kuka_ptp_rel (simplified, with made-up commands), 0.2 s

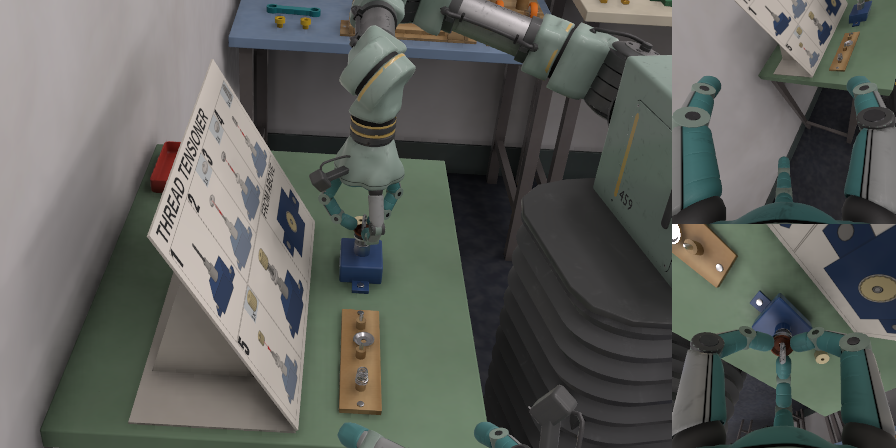R joints 106 34 -99 114 -110 102 -46, 438 -130 67, 0 0 -100, 5 -100 0, 20, tips 0 -21 132, 15 8 132, -15 8 132. L joints -25 126 -8 82 2 75 144, 514 415 207, 45 -77 -44, -85 -52 4, 142, tips 0 82 147, 71 -41 147, -71 -41 147. Torso joints 266. Base. Camera 679 816 742, -17 -81 -56, -98 17 5

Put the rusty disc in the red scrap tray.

R: PTP_REL {A1 2.57, A2 -0.02, A3 0.83, A4 -0.79, A5 1.96, A6 2.01, A7 -1.69}
R: GRIP(5.4)
R: SET_thumb({thumb_x 0.0, thumb_y -2.0, thumb_z 0.7})
R: SET_index({index_x 2.7, index_y 1.5, index_z 1.8})
R: SET_middle({middle_x -3.1, middle_y 0.4, middle_z 1.5})
L: PTP_REL {A1 0.08, A2 -0.03, A3 -0.05, A4 0.04, A5 -0.02, A6 0.00, A7 -0.01}
